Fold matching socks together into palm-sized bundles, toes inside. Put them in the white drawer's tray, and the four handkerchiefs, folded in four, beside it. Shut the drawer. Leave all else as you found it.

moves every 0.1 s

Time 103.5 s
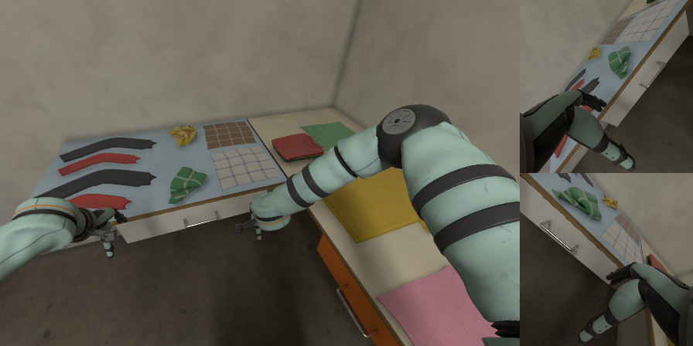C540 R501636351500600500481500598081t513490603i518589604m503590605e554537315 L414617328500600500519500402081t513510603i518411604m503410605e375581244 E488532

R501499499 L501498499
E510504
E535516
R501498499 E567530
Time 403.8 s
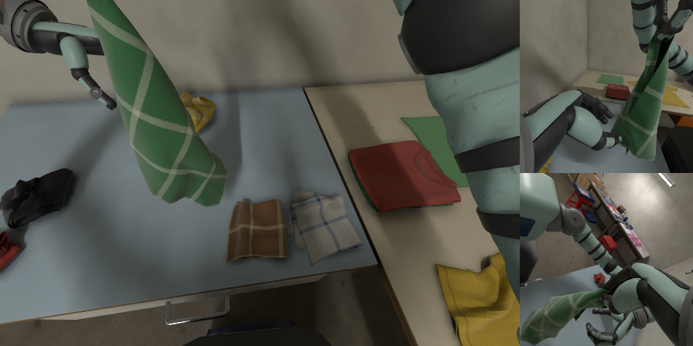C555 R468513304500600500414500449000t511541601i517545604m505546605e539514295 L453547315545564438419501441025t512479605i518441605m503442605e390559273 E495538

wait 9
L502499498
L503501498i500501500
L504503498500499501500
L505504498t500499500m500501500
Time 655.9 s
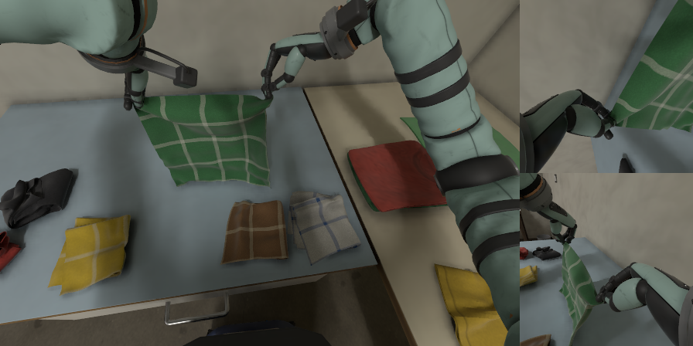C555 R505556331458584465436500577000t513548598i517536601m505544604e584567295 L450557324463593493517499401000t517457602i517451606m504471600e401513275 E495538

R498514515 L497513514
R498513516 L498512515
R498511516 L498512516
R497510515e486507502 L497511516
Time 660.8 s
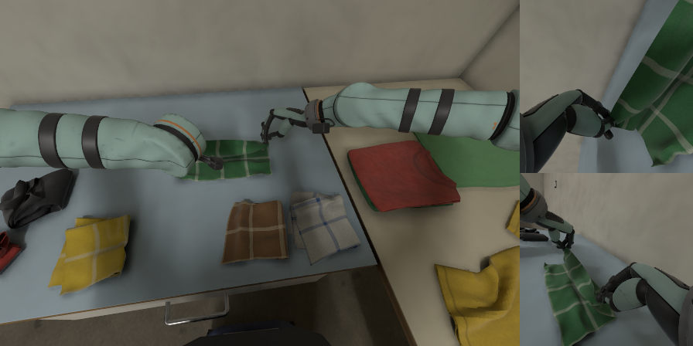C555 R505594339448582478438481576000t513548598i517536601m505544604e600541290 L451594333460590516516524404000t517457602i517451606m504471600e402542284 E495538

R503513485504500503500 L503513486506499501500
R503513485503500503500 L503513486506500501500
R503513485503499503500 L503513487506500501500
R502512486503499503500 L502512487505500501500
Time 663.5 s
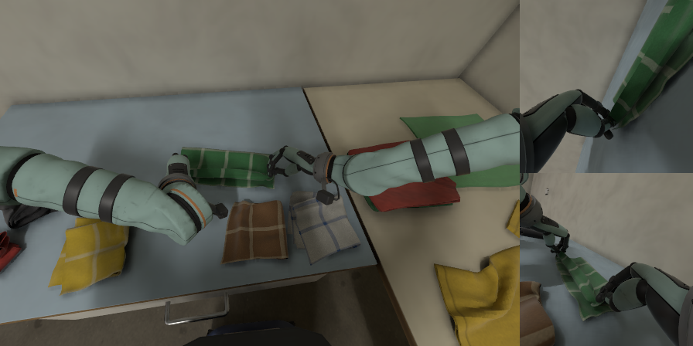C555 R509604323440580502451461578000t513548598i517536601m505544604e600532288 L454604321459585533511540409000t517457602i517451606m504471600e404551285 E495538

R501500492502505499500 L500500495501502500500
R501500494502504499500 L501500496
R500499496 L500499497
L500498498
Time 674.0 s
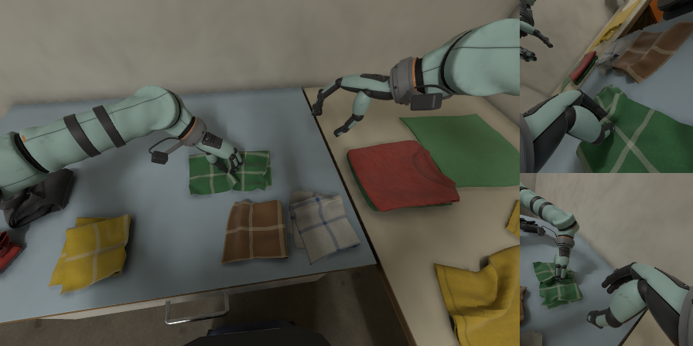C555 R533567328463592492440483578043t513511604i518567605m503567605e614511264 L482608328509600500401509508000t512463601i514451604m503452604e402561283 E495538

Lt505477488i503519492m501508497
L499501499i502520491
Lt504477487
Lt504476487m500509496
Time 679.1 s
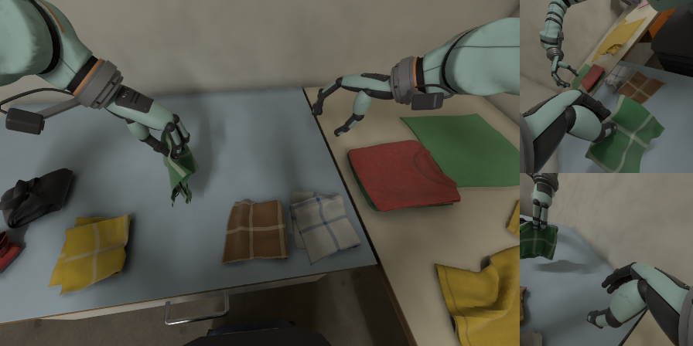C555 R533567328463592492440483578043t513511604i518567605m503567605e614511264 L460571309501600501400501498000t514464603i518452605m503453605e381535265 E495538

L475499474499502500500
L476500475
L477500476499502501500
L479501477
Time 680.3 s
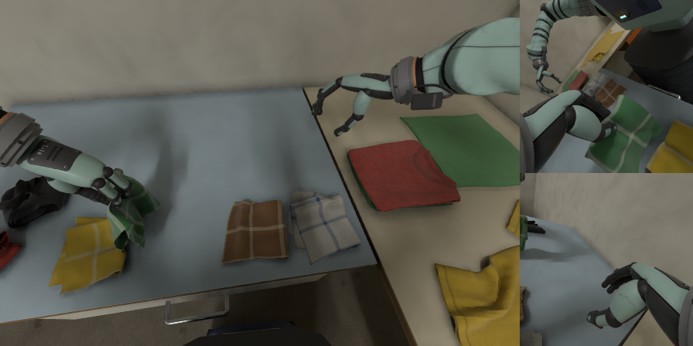C555 R533567328463592492440483578043t513511604i518567605m503567605e614511264 L443576290500600500400500503000t514464603i518452605m503453605e369531241 E495538

L503510499500500506500
L506511499500500508500
L508511499501500509500
L510510499501500509500
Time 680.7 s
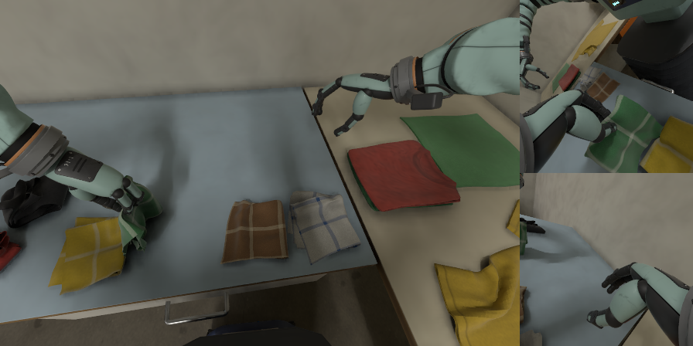C555 R533567328463592492440483578043t513511604i518567605m503567605e614511264 L445582290489599500401489503000t514464603i518452605m503453605e371532246 E495538

L514508499500500510500
L518507498500500510500
L519506499501500508500m501509495
L518505499501500507500
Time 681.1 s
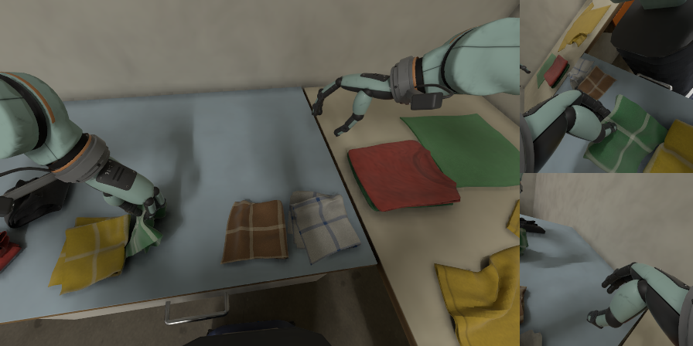C555 R533567328463592492440483578043t513511604i518567605m503567605e614511264 L451586290475597501403475503000t514464603i518452605m503453605e376534257 E495538

L517505498500500506500
L517505498500500506500t503473485
L517506498501500506500
L517507499501500505500
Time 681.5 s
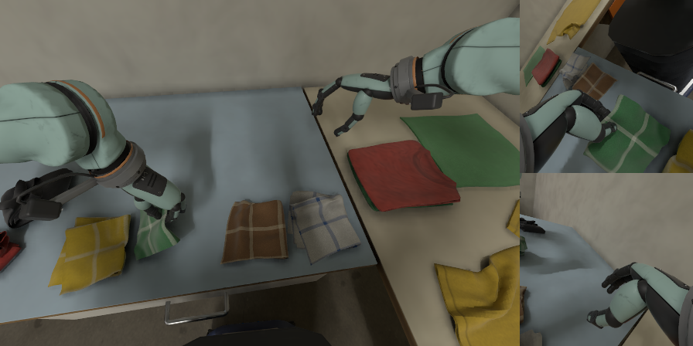C555 R533567328463592492440483578043t513511604i518567605m503567605e614511264 L459589289465594501406465502000t514463603i518452605m504453604e383535268 E495538

L516508499500500505500
L515509498500500505500
L515510499500500505500
L514510499500500504500
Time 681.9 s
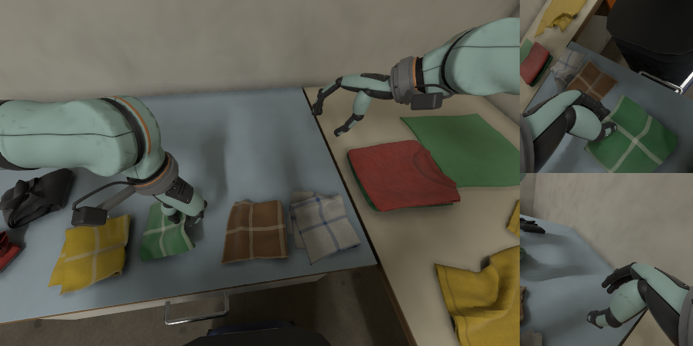C555 R533567328463592492440483578043t513511604i518567605m503567605e614511264 L465593289458591501409458502000t514463603i518452605m504453604e392537277 E495538

L513510498501500504500
L512510498501500504500
L511510499500500503500
L510510499500500503500
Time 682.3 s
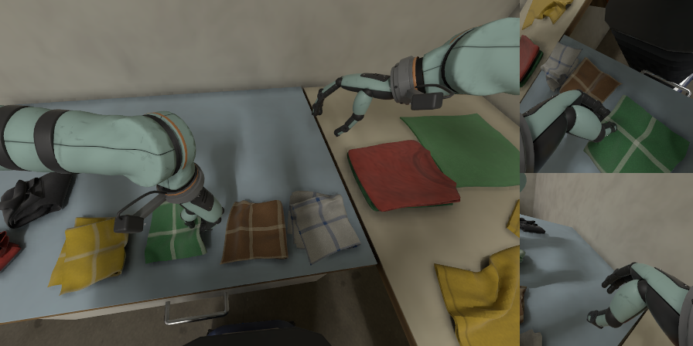C555 R533567328463592492440483578043t513511604i518567605m503567605e614511264 L471598289452588501412452502000t514463603i518452605m504453604e400539283 E495538

L509510499501500503500
L509509499501500503500
L508508498500500503500
L506506498500500502500
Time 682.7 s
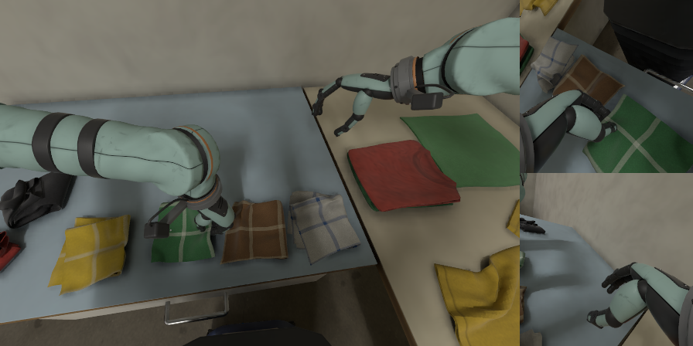C555 R533567328463592492440483578043t513511604i518567605m503567605e614511264 L475603289448585501415448502000t514464603i518452605m504453604e406541286 E495538

L503503499
hold
hold
hold
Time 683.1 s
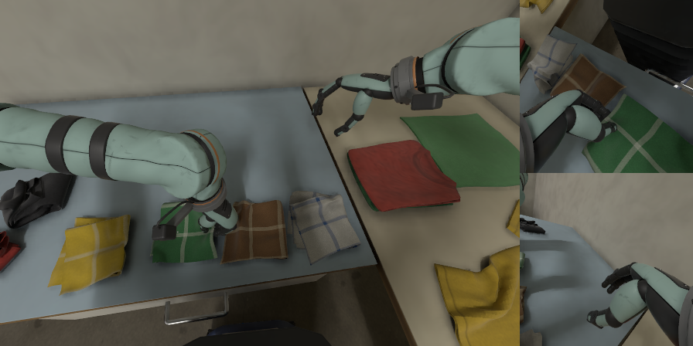C555 R533567328463592492440483578043t513511604i518567605m503567605e614511264 L475604289447585501415447502000t514464603i518452605m504453604e407541287 E495538

L499498499500500498500
L500498499500500497500t502479489i499518492m500507497
L500498499500500496500t500494497i499508497m500502499
L500498499500500495500t499506501i501500499m499498500
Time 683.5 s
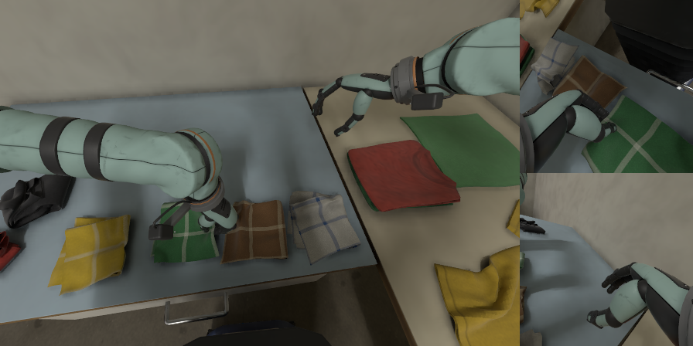C555 R533567328462592492440483578043t513511604i518567605m503567605e614511264 L476604289451587501413451502000t513464603i514451605m504453605e405542286 E495538

L500498499500500494500t500510502i503497500m499495501
L500498499500500494500i502497500
L500498499500500494500t500509501i501494501m500494501
L501498499500500493500t500504500i500497500m500498500
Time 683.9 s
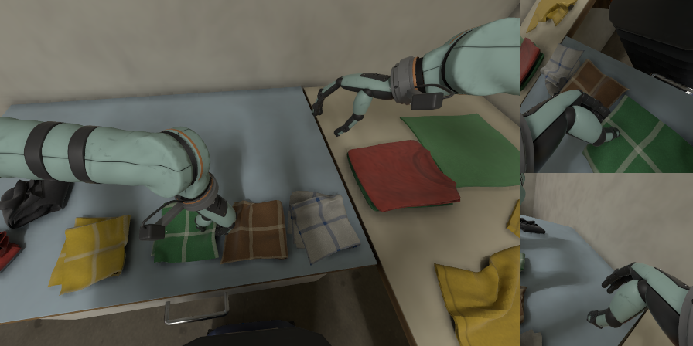C555 R533567328462592492440483578043t513511604i518567605m503567605e614511264 L476604289459591501409459502012t513473605i518449605m503448605e401545284 E495538

L502498499500500493500t500504500i500496500m500496500
L502498499500500493500t500501500i500498500m500499500
L501498499500500493500t500504500i500496500m500495500
L501498499500500493500t500502500i500498500m500498500
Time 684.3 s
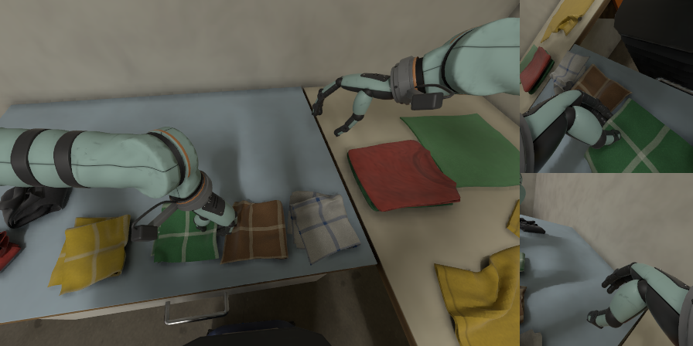C555 R533567328462592492440483578043t513511604i518567605m503567605e614511264 L478603289469595501405469502018t513476605i518445605m503445605e397548281 E495538

L502498499500500493500t500504500i500496500m500496500
L503498499500500492500t500502500i500498500m500498500
L503498499500500492500t500503500i500497500m500497500
L503497499500500491500
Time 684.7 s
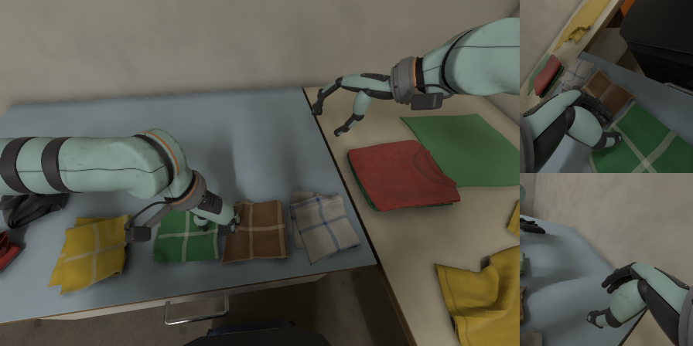C555 R533567328463592492440483578043t513511604i518567605m503567605e614511264 L479603289480598500402480502025t513479604i518442605m503441605e394551278 E495538

L504497498500500491500t500503500i500498500m500498500
L505495498500500492500
L505489499500500492500
L506484499500500492500
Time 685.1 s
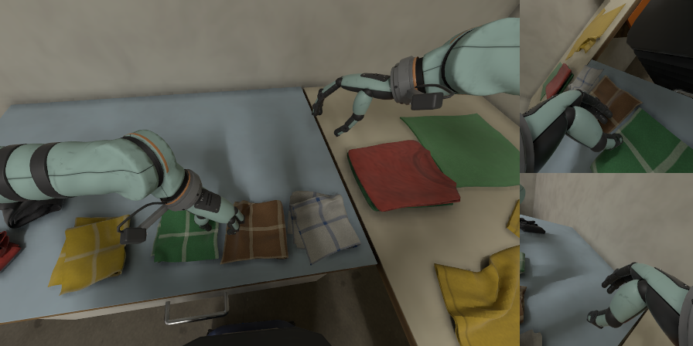C555 R533567328463592492440483578043t513511604i518567605m503567605e614511264 L482601289493600500400493502029t512482604i518440605m503440606e391554276 E495538

L507481499500500493500
L510479500500499493500
L517480501500497492500
L522483503500496491500
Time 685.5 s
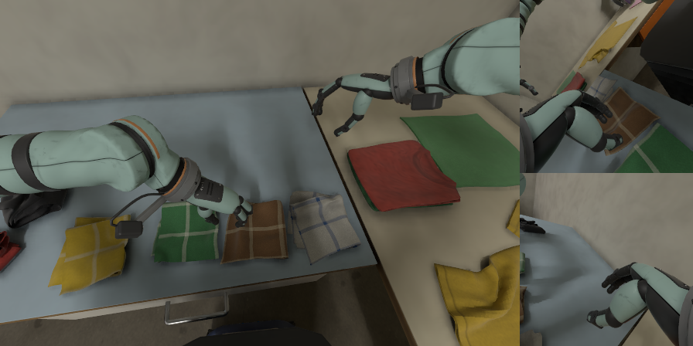C555 R533567328463592492440483578043t513511604i518567605m503567605e614511264 L487593289504600500400504500030t512482604i518440605m503440606e391553276 E495538

L522487504500496492500
L517491503501497493500
L509494501501498495500
L502497499500499498500
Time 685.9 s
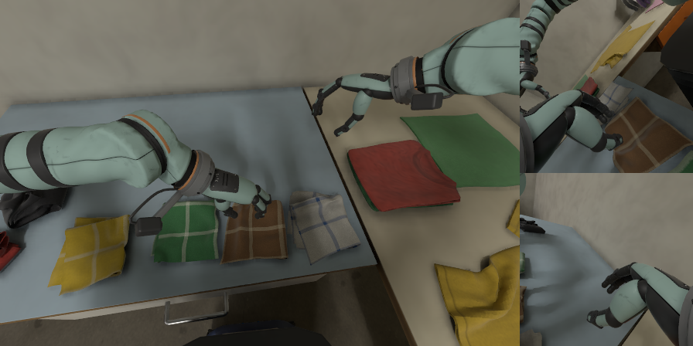C555 R533567328463592492440483578043t513511604i518567605m503567605e614511264 L495589291514599501401514496030t512482604i518440605m503440606e394554279 E495538

hold
hold
R498503495500502497500 L494497499500499500500
R497507490500504494500t500501500i500499500e493490502 L487494499500498500500
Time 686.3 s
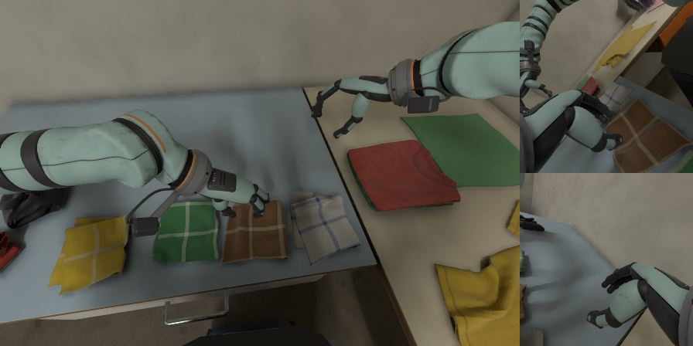C555 R533569327465593492441485579043t513512604i518567605m503567605e613509264 L493588291514599501401514494030t512482604i518440605m503440606e393554278 E495538

R495511484500505493500m501499500e493489501 L478489499500498500500
R493515479500506492500t500502500i500498500e491489503 L471486498500498500500
R492520476500506491500t500504500i499498500e491494507 L466486498500497500500
R492522475500506491500t500502500m500498500e494501510 L464486499500497500500
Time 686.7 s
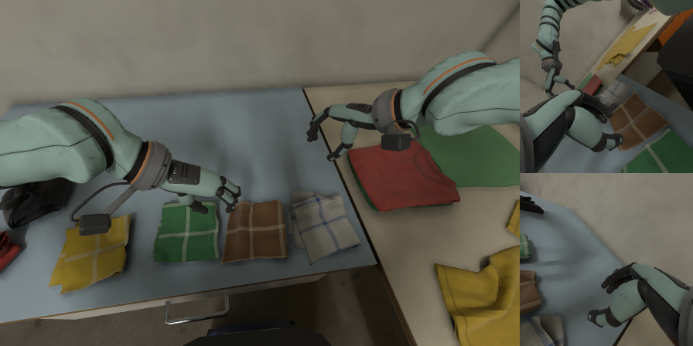C555 R531577318476597495447492584040t513514604i518566605m504566605e611506265 L480583291515599502402515490030t512482604i518440605m503440606e384549269 E495538

R492522476500507491500t500504500i500498500e496509514 L467486500500497501500
R493521478500507491500t499500500i500499500e492509518 L471488500500497501500
R493518481500506493500t500499500 L476491500500498500500
R492516482501505494500t500499500 L481493499499498500500
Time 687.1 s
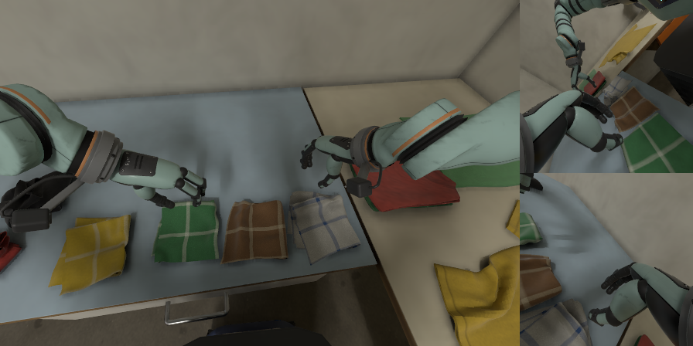C555 R528587310488599497455497589037t512515604i518564605m504565605e608509271 L468579291514599502402515486030t512482604i518440605m503440606e375544257 E495538

R492516483501504494500 L484495500
R490515483500503494500t500501500e473493521 L485495501500499500500
R490515484500503495500m500499500e440458516 L487496501500499500500
R494514487500503495500i500499500e411438506 L489496500500499500500
